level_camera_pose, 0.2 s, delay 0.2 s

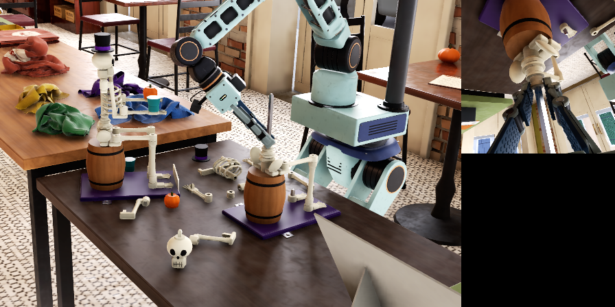R 108 516 1471, 70 71 0, 0 0 100, 20. Base. Camera 741, 2 36 93, 100 -4 0
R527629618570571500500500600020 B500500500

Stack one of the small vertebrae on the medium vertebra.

R527629618570571500500500600031
